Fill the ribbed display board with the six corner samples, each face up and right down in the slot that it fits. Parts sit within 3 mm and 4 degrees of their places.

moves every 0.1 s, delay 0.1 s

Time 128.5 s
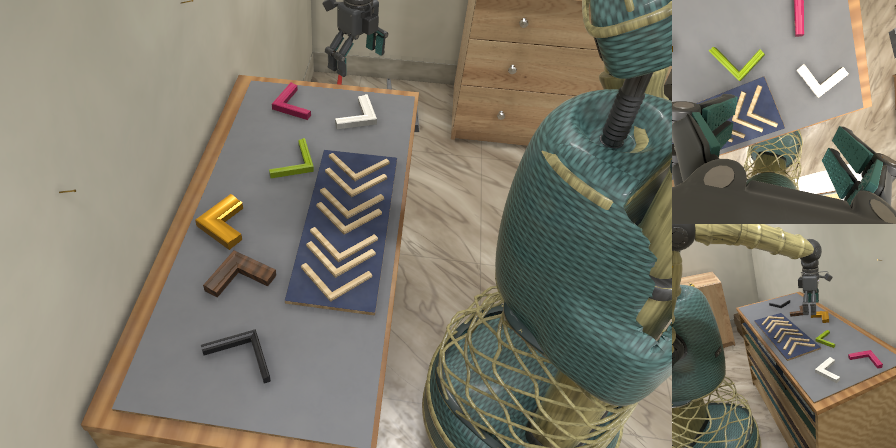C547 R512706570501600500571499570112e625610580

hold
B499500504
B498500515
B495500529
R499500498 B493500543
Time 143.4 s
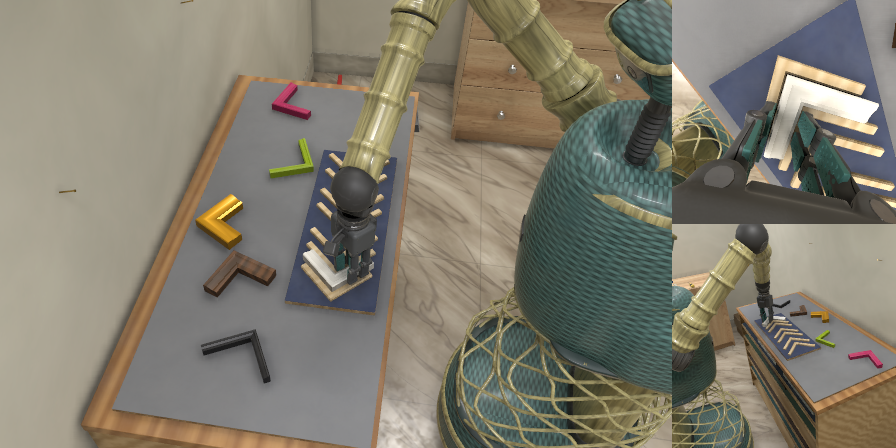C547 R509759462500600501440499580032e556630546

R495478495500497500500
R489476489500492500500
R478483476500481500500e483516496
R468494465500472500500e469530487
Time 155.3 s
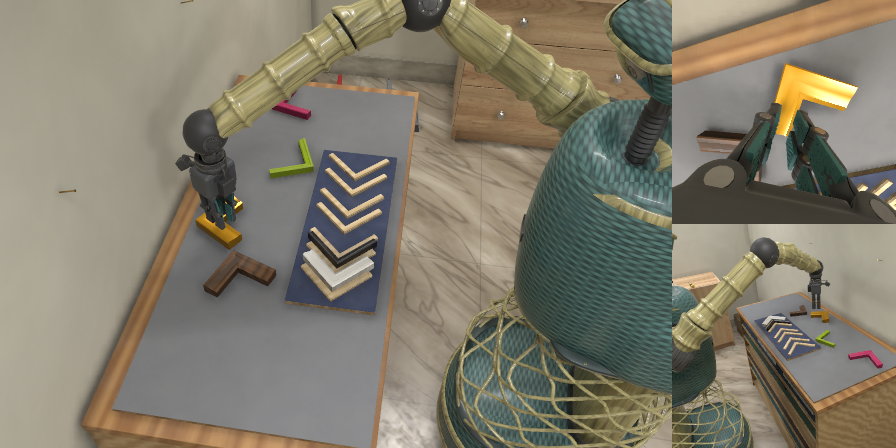C547 R437752491500600500564500577027e539648535

R499520499500500500523e494510502
R500520499
R500518500
R500514500
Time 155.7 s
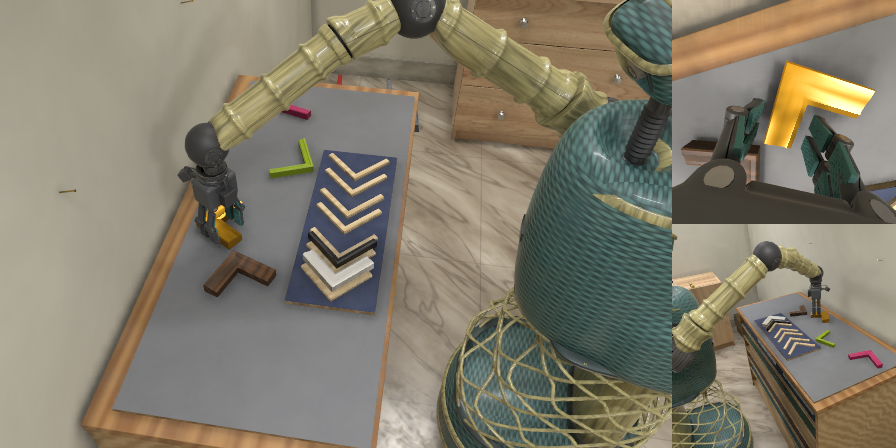C547 R437760491500600500564500577061e537652535

R500509500
hold
R500500500
hold
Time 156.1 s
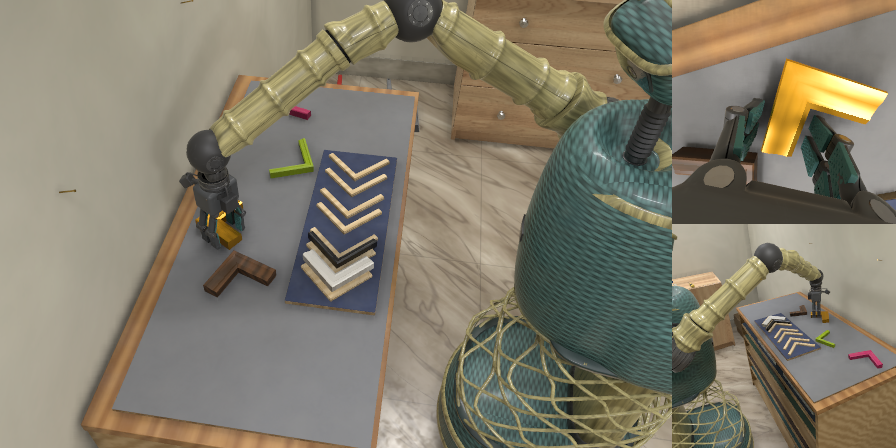C547 R437763491500600500564500577061e536654534

hold
R500500500500500500460
R500500500500500500460
R500500500500500500460
R500499500500500500460
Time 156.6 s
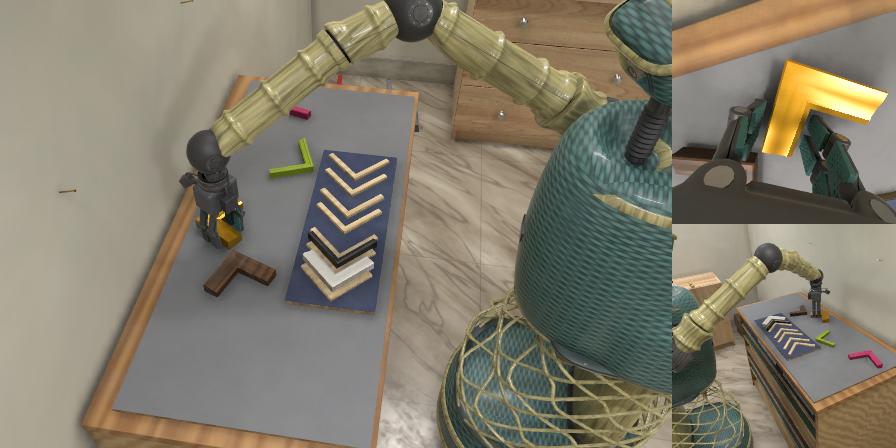C547 R437763491500600500564500577047e536654534

R500499500500500500490
R500499500500500501490
R501498500500500501490
R501490500500500500500
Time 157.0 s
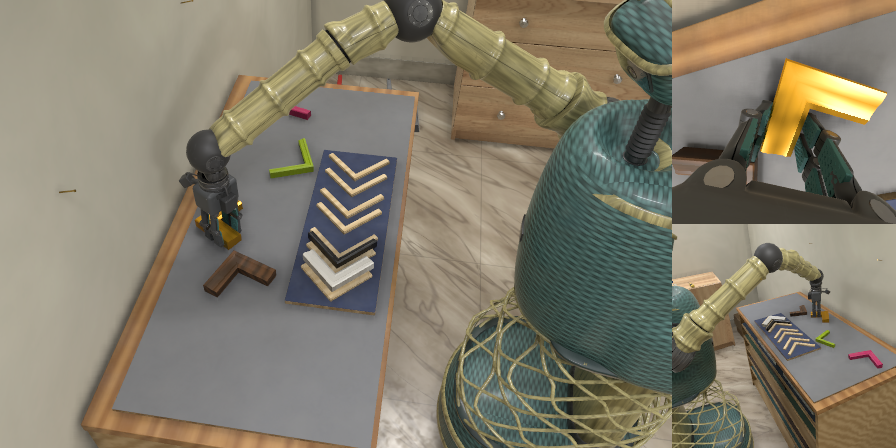C547 R437763491500600500564500577040e536654534

R502481500500499500500
R509469500500494500500
R520462500500489500500e518476514
R537470500500480500500e524471523
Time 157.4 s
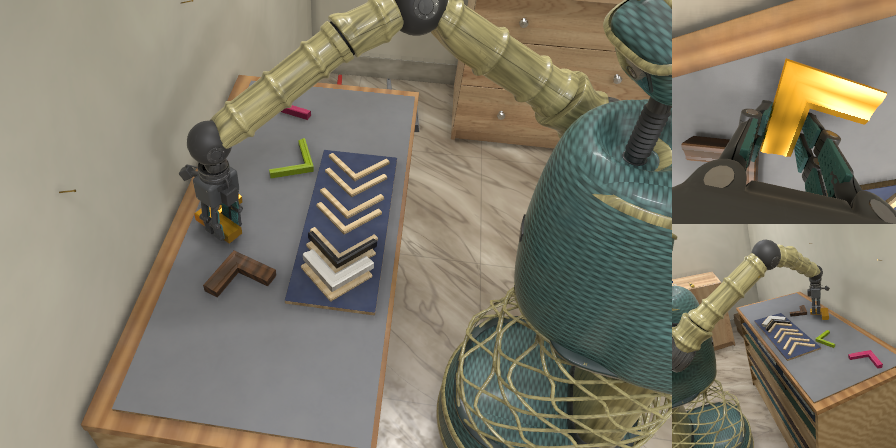C547 R438756491500600500561500579040e539649535

R552486501500472499500e527471529
R558496500501469499500e527474531
R561499500501468499500e526479532
R561500500500468499500
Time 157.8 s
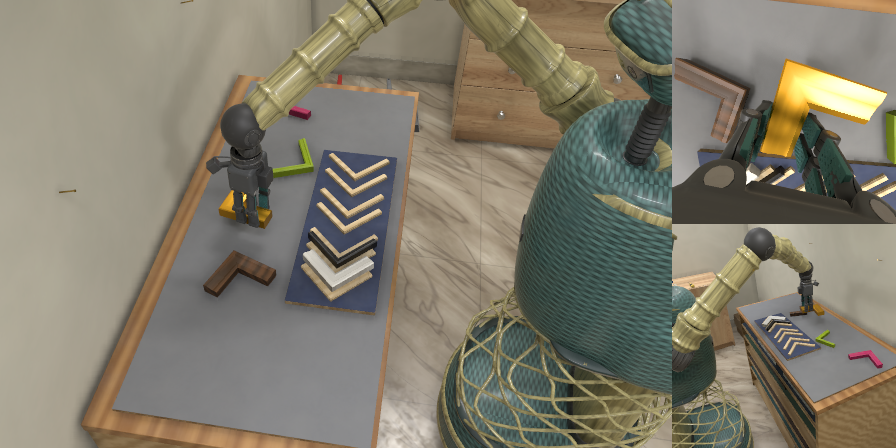C547 R458748491499600500528500596040e550636547

R561500501500468499500
R561500501500468499500e524488532
R560501500500468499500e522492532
R560501500500468499500e521494531
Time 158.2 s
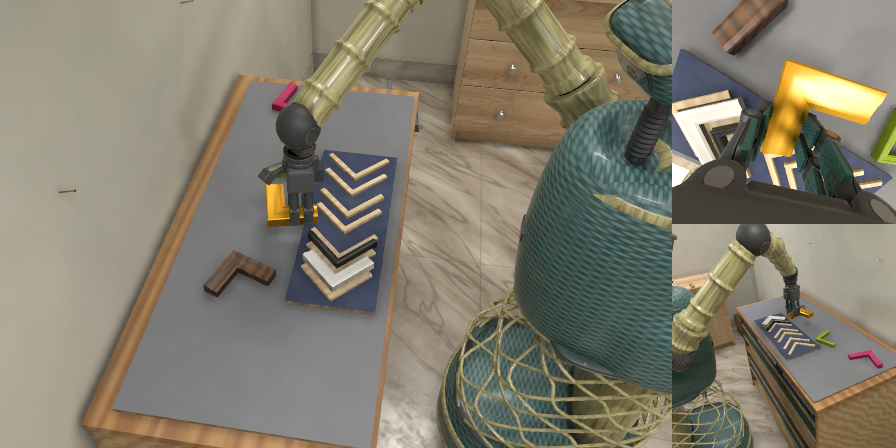C547 R484748491499600500481500598040e562629560

R559502500501470499500e520496528
R550507500501480499500e514497519
R539514500500489499500e508498509
R522517499e500501502
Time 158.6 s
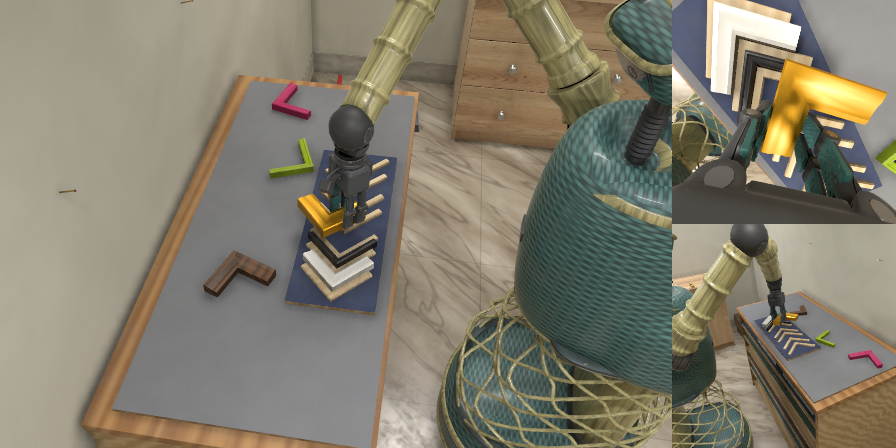C547 R506748491499600500445499584040e570626571

R509515500
R502510500
hold
R500501500
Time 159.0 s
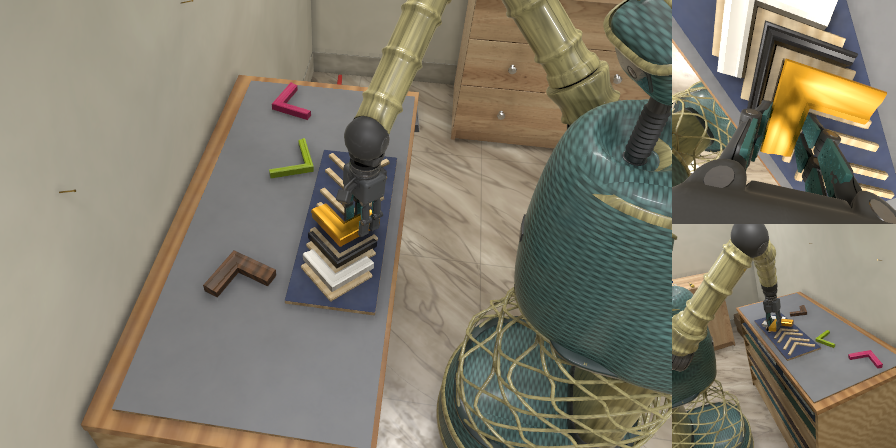C547 R515755492500600500440500580040e570626571

hold
hold
hold
R500500499
R500502499
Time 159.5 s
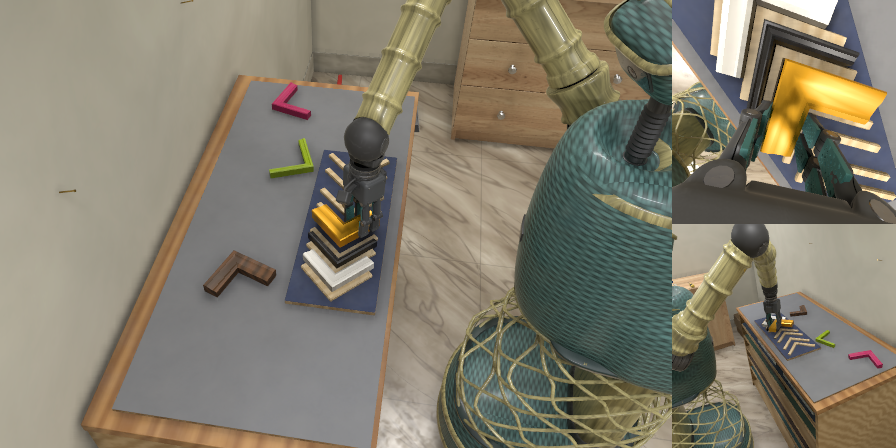C547 R515755492500600500440500580040e570627571

R500505499
R500506499
R500505499500500499500
R500505499
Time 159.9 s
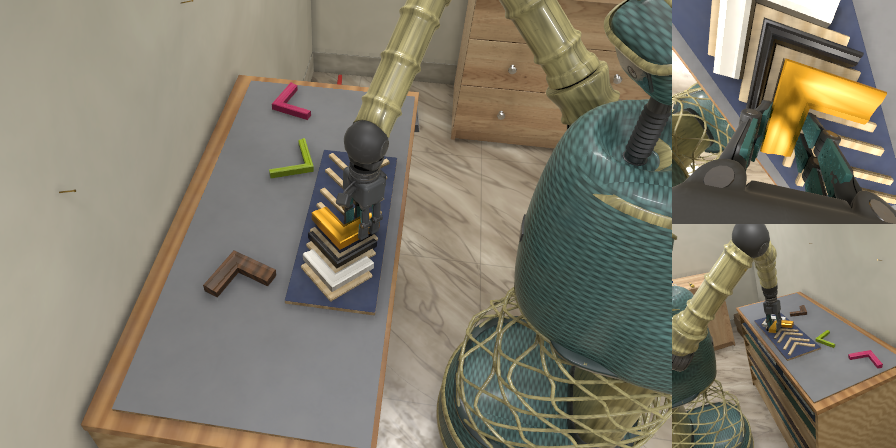C547 R515757491500600500440500580040e569627570

R500505500
R500505500
R500504500
R500504500
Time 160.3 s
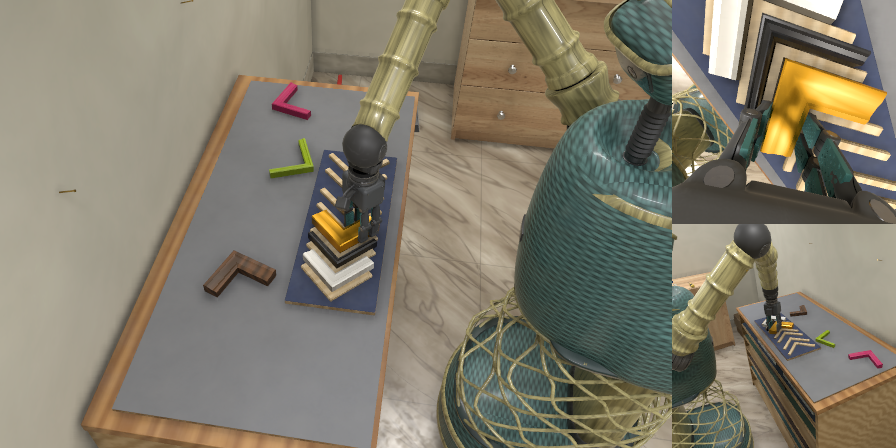C547 R515760491501600500440501580040e567628569

hold
R500502500
hold
hold
R500500500
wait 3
R500500500500500500510
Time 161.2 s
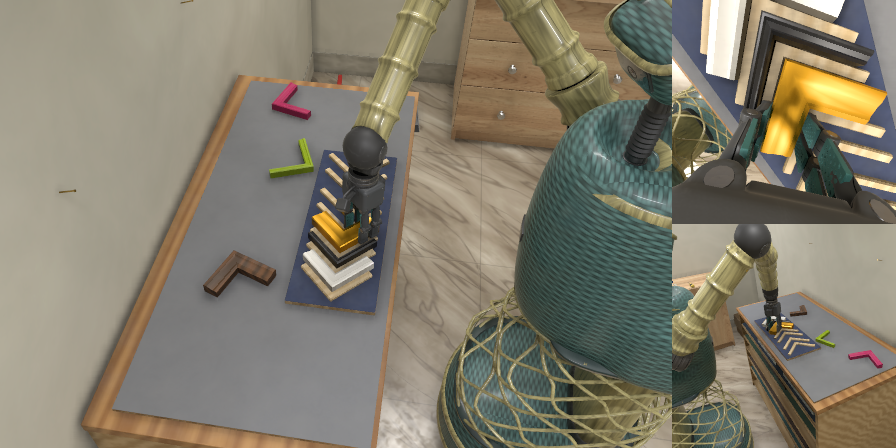C547 R515760491501600500440500580040e567628569

R500500500500500500505
hold
hold
hold
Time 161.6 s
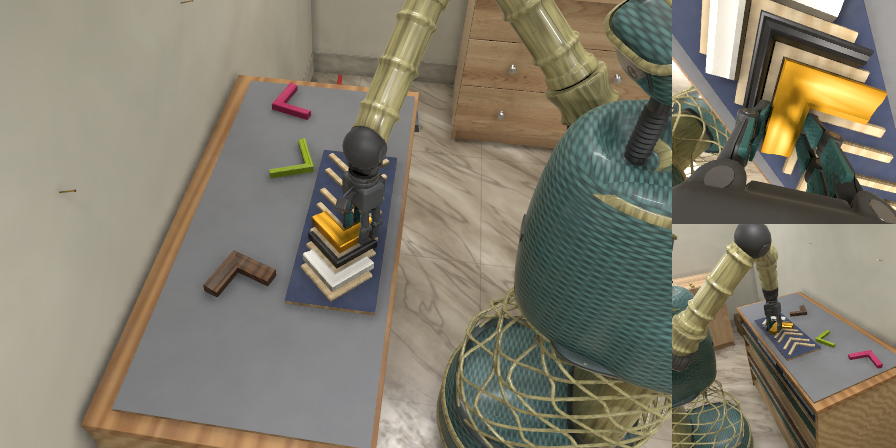C547 R515760491501600500440501580045e567628569

R500497499
R500494499
R500489500
R499484501
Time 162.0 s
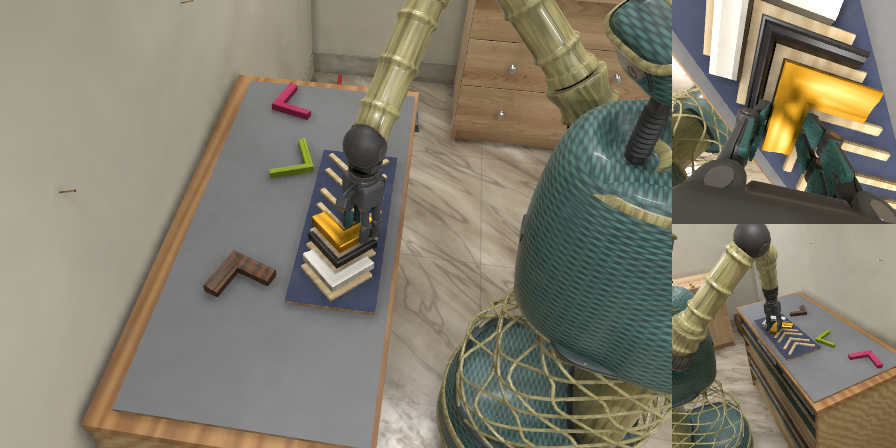C547 R515759491501600500440500580045e567628569

R496478505
R491476512500502500500
R479483527500506500500e509503520
R469493540500509500500e504509523
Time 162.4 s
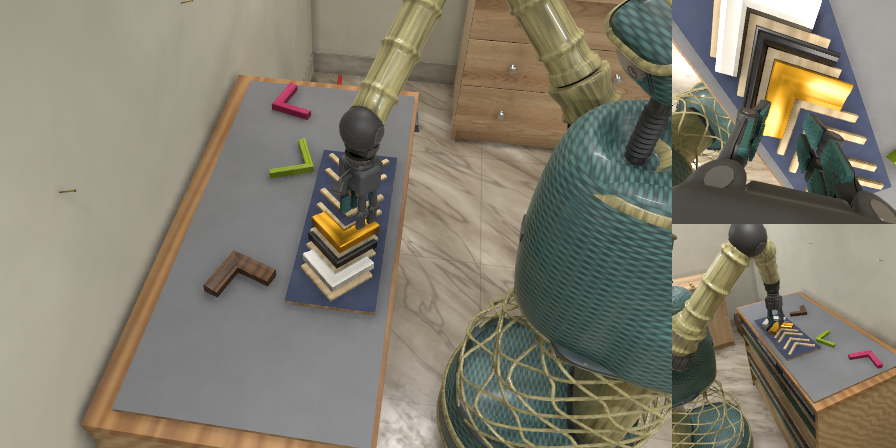C547 R513751494501600500441500581045e572626573

R464500546500510500500e501512522
R464501546500511500500e500512519
R465501545501511501500e499511517
R464501546501511501500e497511515
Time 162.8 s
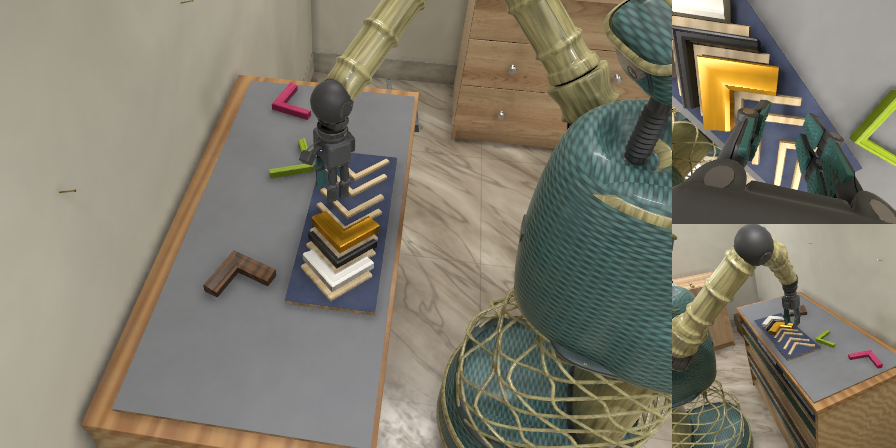C547 R498749512501600499454501589045e573630583

R464502546501511500500e496512513
R465502545501510500500e495513511
R467501541501509501500e495512510
R472501536501507501500
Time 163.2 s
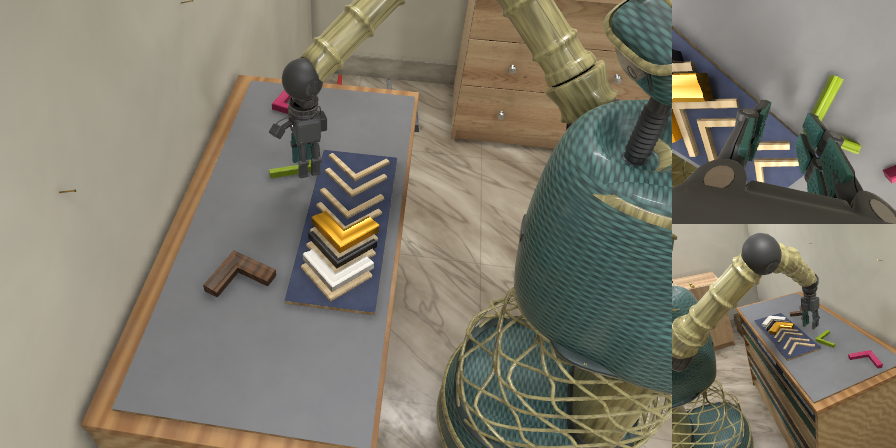C547 R483750532501600500469501595045e571636589

R479501526501504501500
R487500516500502501500
R494501507
hold
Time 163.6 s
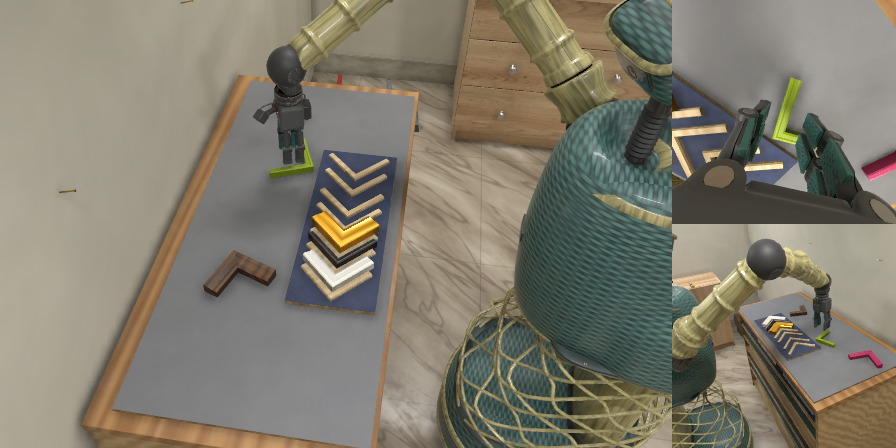C547 R473750544500600499476501597045e570640592

R500501499501500500500
hold
hold
R500500500
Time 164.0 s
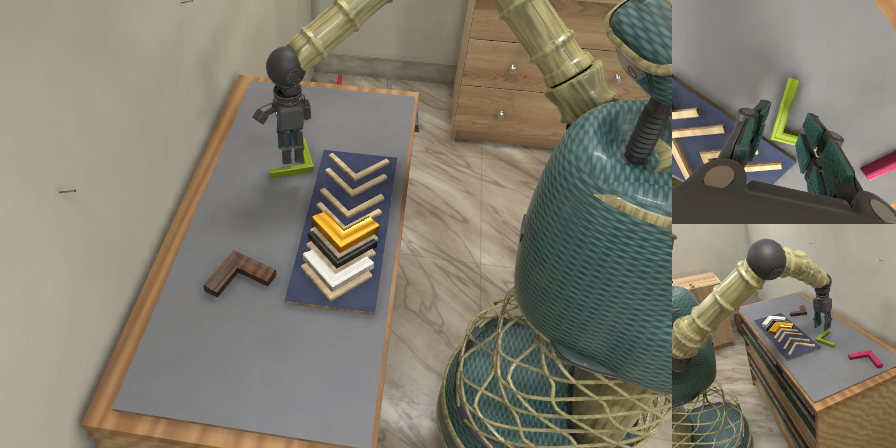C547 R473750544500600500476500597045e569640592

hold
hold
R500504500500500500493
R500510500
R500516499
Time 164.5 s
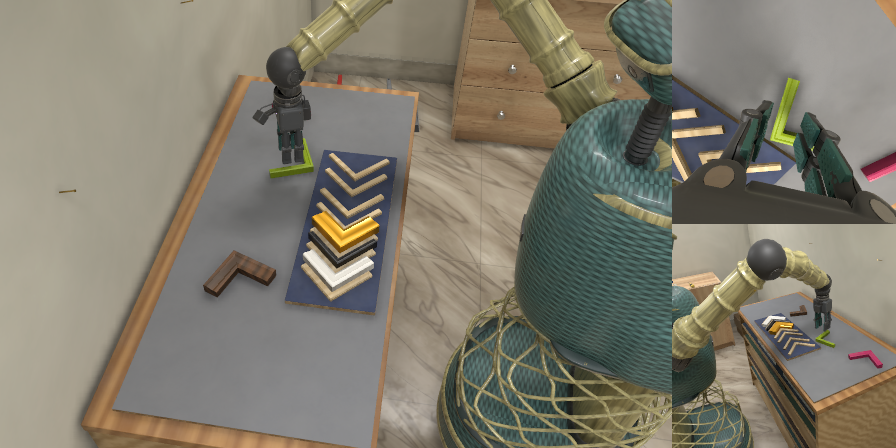C547 R473752544500600500476500597038e569640592

R500520499
R500520499e493509502
R500519500
R500515500
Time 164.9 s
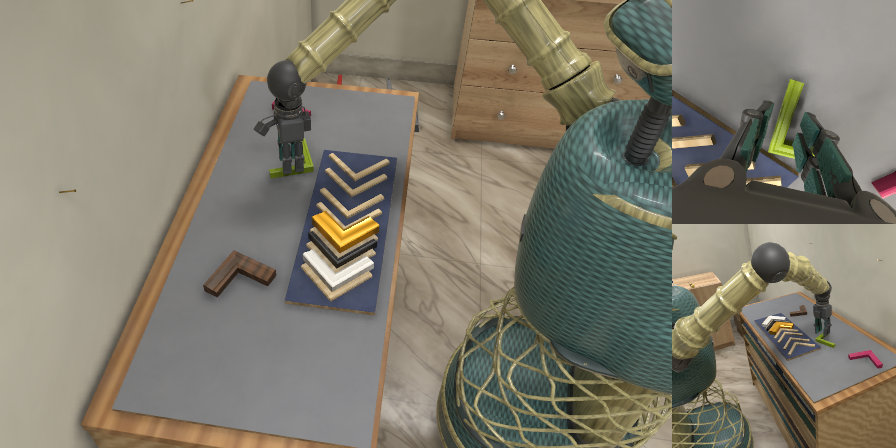C547 R473760544500600500476500597038e566643592

R500509500
hold
R500501500
hold
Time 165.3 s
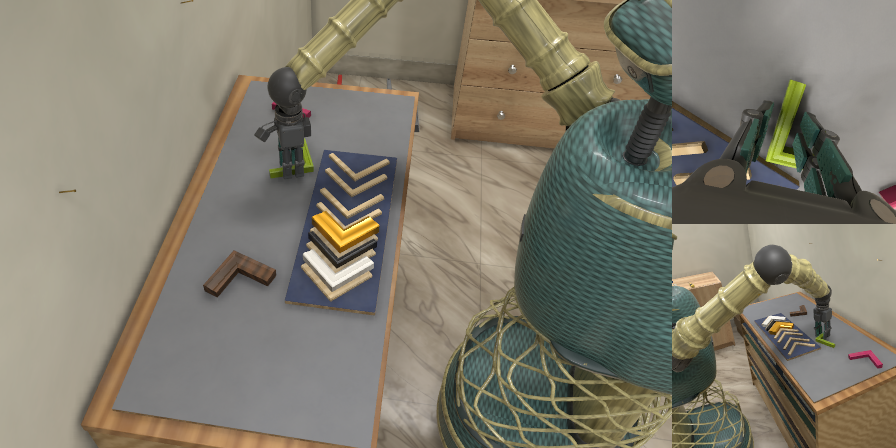C547 R473763544500600500476500597038e564645592

hold
R501500500500500500462
hold
R500499499
hold
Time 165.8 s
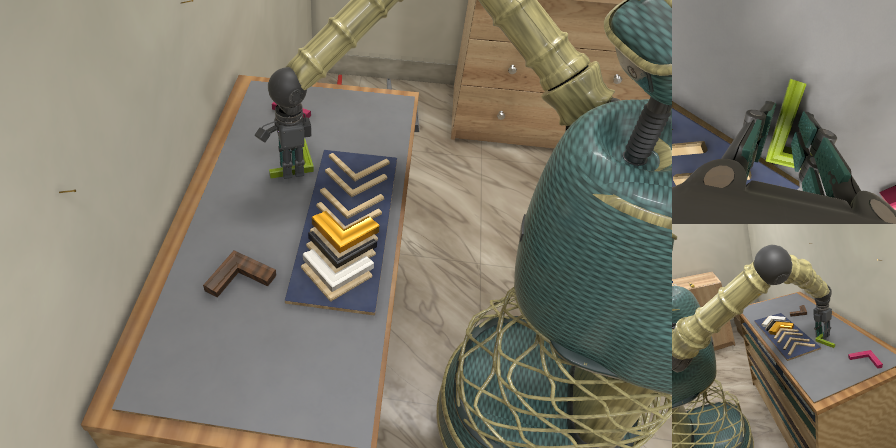C547 R473764544500600500476500597025e564645592

hold
R500500500
R500499500
R500491500
R501481499500501500500
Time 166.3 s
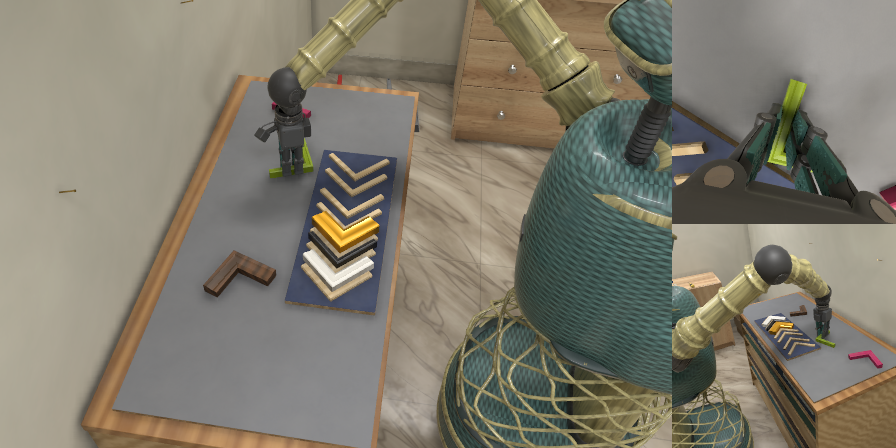C547 R473764544500600500476500597017e564645592

R505468494500507500500e513484497
R509462487500514500500e516477491
R515472479500522500500e514473481
R520486472500529500500e510472472
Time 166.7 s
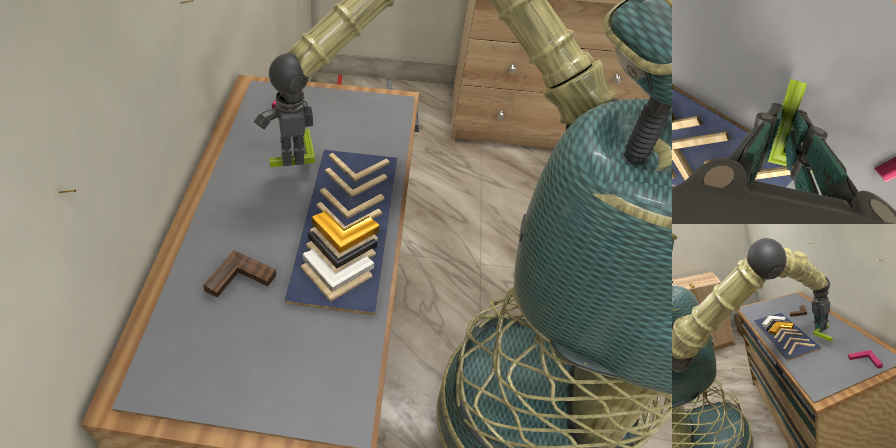C547 R474754542500600500483500599017e569638590

R522496469500532499500e508473467
R523498468500533499500e507474464
R523500468499533500500
R523499468499532500500
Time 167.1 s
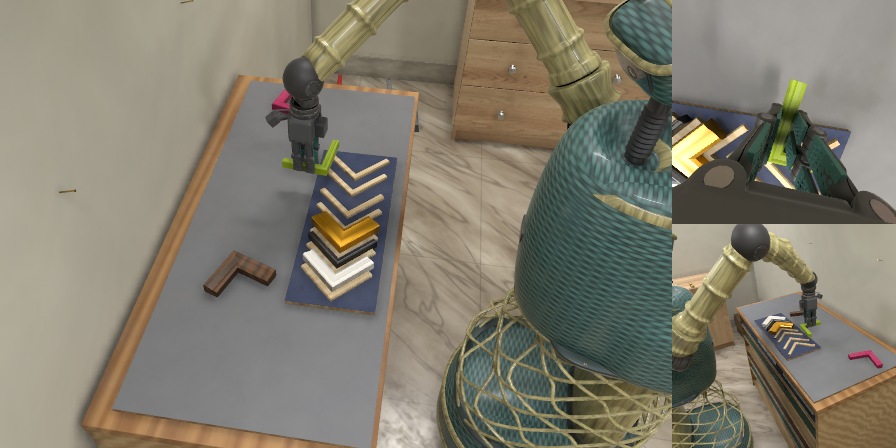C547 R484748529500600501532499595017e573626576

R523500469499532500500
R522501468500531500500e509479458
R522507470500523499500e504486464
R520514473499513499500
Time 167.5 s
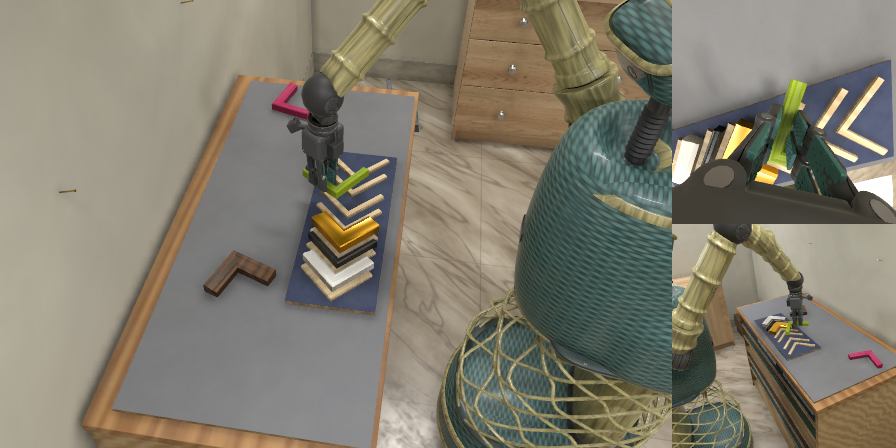C547 R494748515499600500573500569017e578616558

R512516483
R505514493
R501509499500500500500
R500504500
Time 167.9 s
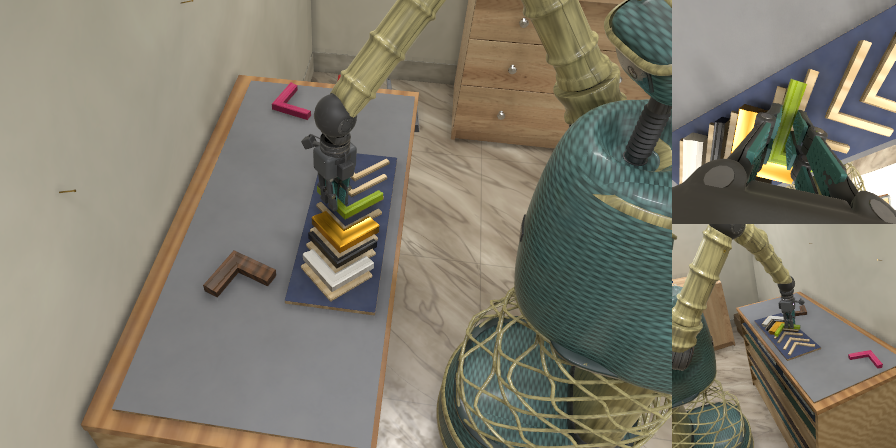C547 R499754508500600500580500560017e576614549

hold
R500500500
hold
hold
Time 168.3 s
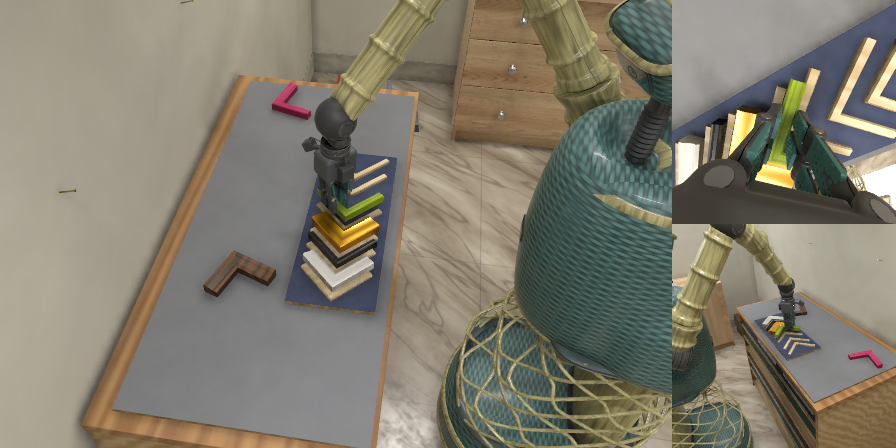C547 R500756508500600500580500560017e576614548

hold
R500501500
R500503500
R501505501
R501506501
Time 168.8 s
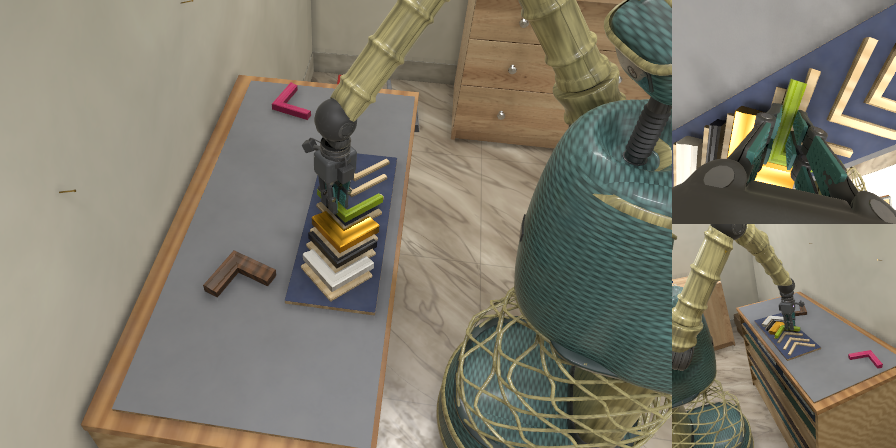C547 R500757508500600500580500560017e575615548

R500506501
R500506500501500500500
R500505500
R501505500
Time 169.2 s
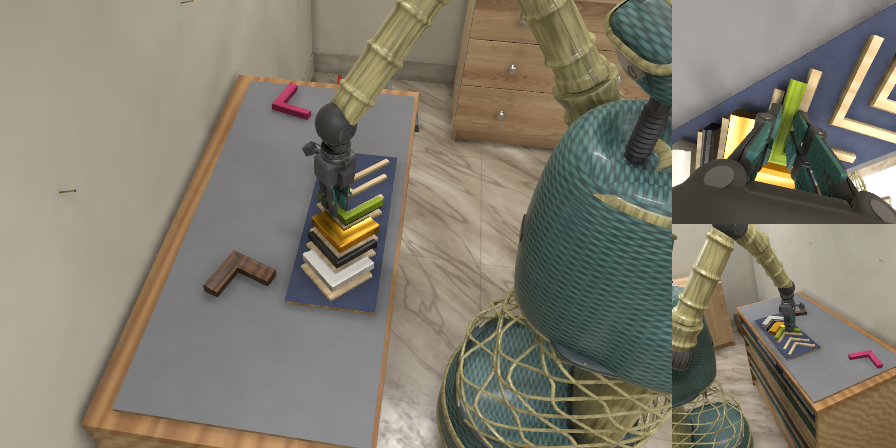C547 R500759508500600501580500560017e574615547

R500505500
R500504500
hold
R500502500
hold
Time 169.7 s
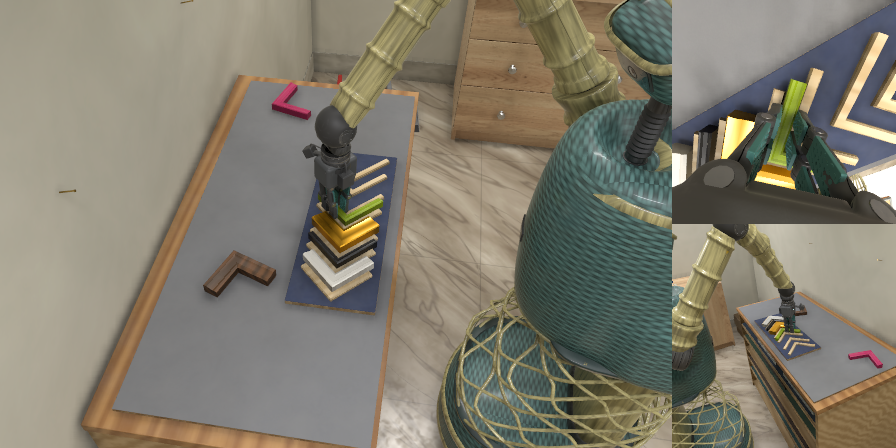C547 R500761508500600501580499560017e573616546

hold
R500500500
hold
hold
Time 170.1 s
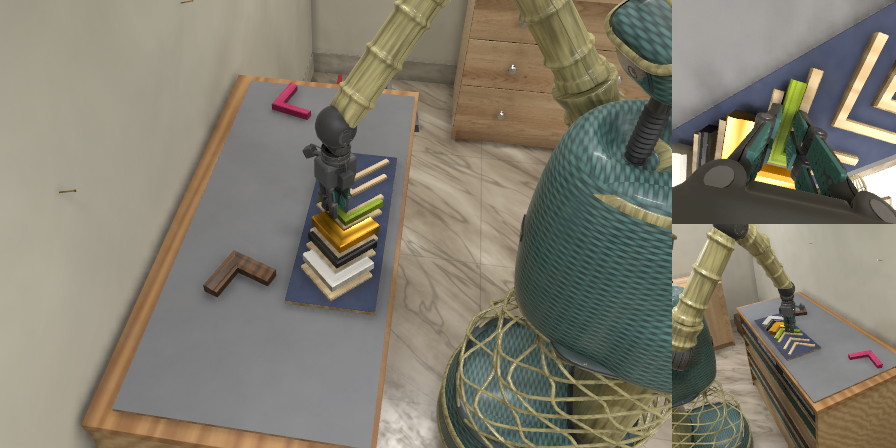C547 R500761508500600501580499560017e573616546

hold
R500500500500500500510
R500500500500500500505
hold
hold
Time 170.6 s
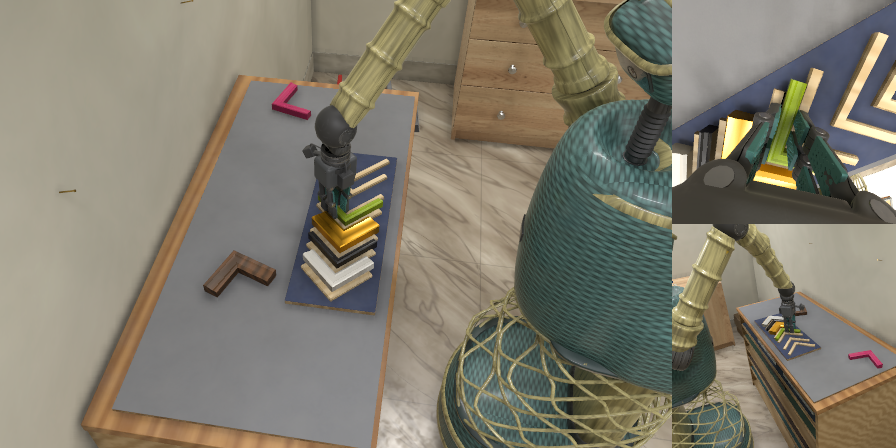C547 R500761508500600501580499560023e573616546

hold
R500498500
R500495500
R500488499
R500483499
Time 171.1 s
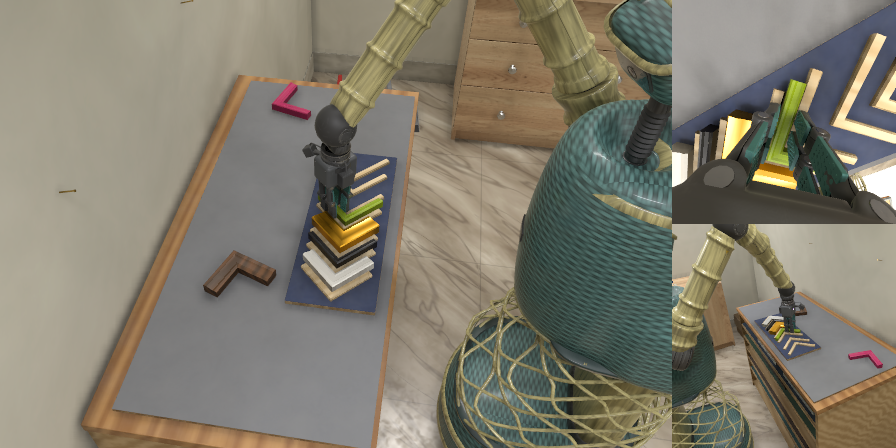C547 R500760508500600501580499560022e574616546

R497477496500499500500
R491476491500497500500
R479483479500494500500e491505498
R469493468500490500500
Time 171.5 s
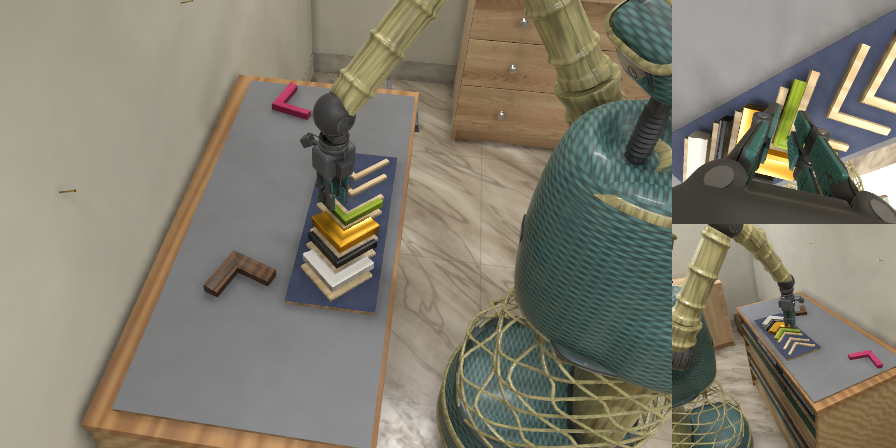C547 R498751506500600501579500561022e578613547

R463500462500489500500
R463501461500489500500
R464501461499488500500e469523485
R463502462499488500500e469525486
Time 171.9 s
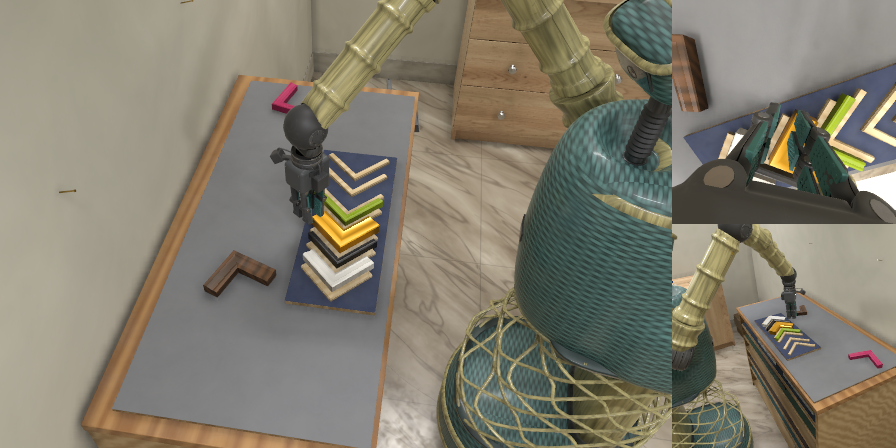C547 R483749491500600501569499573022e566620540

R463502463499489501500e470525483
R464501463500489501500e472525480
R467501465500490501500
R470502470499492501500
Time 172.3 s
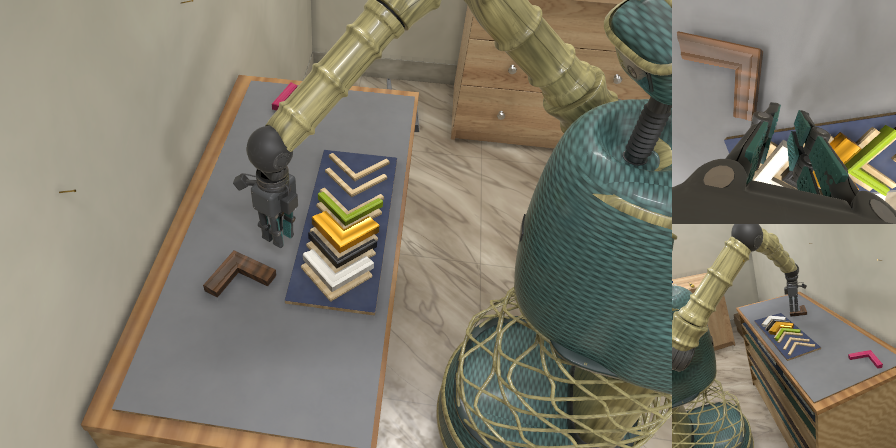C547 R468749475501600501555499584022e553631533

R479501479499495501500
R487500487
R494500494
R498501498
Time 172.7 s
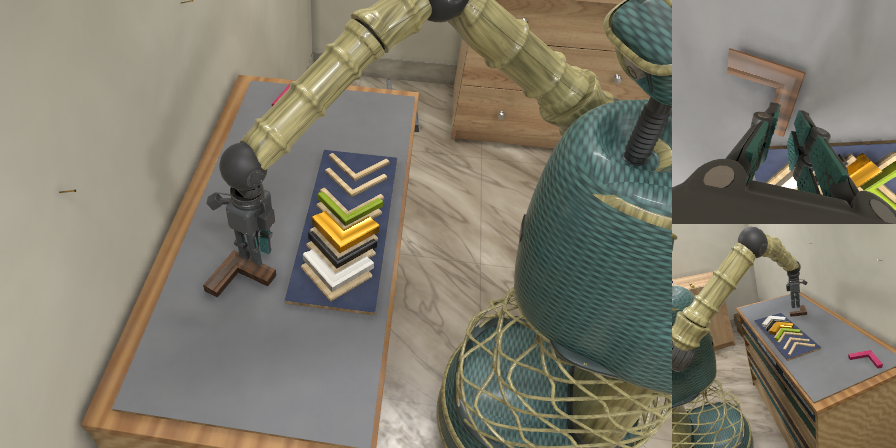C547 R458750465500600500548500588022e546639526

hold
R500501501500500500500
hold
hold
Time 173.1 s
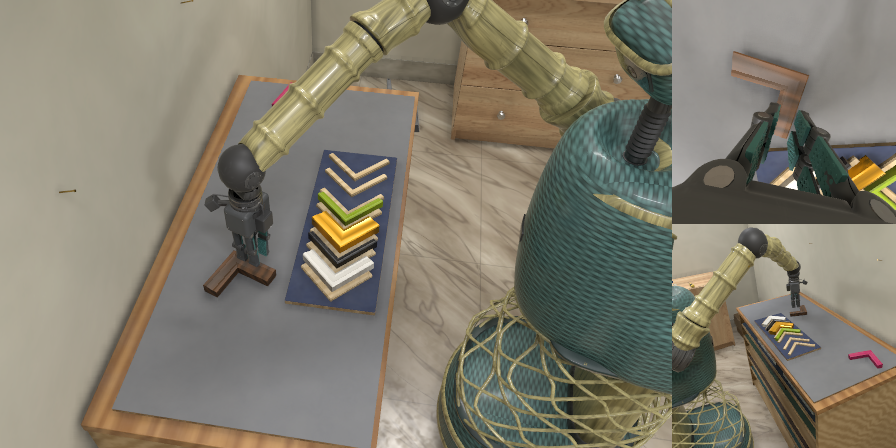C547 R457750465500600500548500588022e546639525

hold
R500504500500500500532
R500510500
R499516500
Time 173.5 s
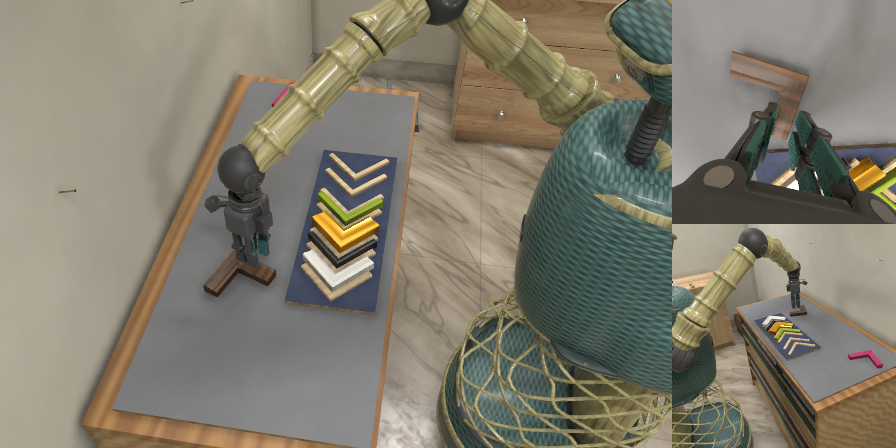C547 R457752465500600500548500588034e545639525

R499519500e493510501
R499519500
R500518500
R500514500
